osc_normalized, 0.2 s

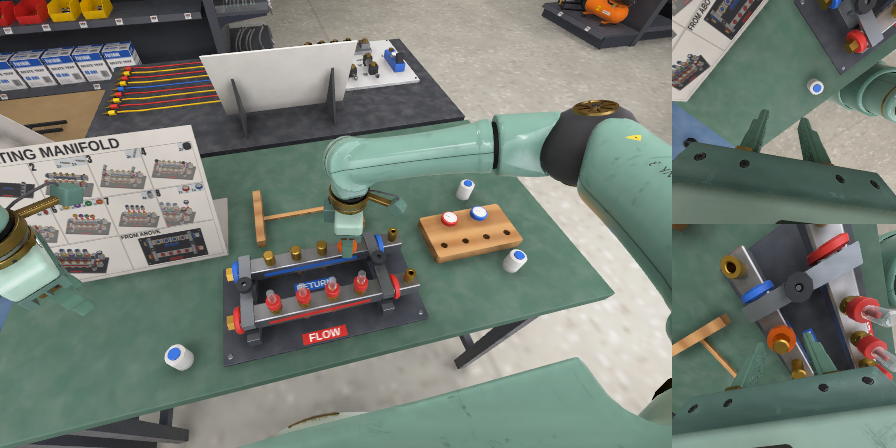R 450 -121 109, 0 -1 -100, -96 26 0, 53. L 372 304 221, 0 0 -100, -82 -58 0, 41. Base. Camera 106 -17 630, 59 -14 -79, -23 -97 0

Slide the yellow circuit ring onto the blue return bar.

[-0.071, 0.018, 0.082, 0.000, 0.000, 0.000, 0.04, 0.000, 0.000, 0.000, 0.000, 0.000, 0.000, 0.25, 0.000, 0.000, 0.000]
